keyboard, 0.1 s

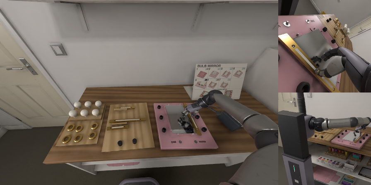R 337 547 357, 4 100 1, -100 4 -4, 37, tips 12 13 105, 20 63 105, 5 63 105, -8 34 56. Base. Head -3 43. Camera 599, 0 68 73, 100 0 0

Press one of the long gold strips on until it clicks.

> r5 w1 x10
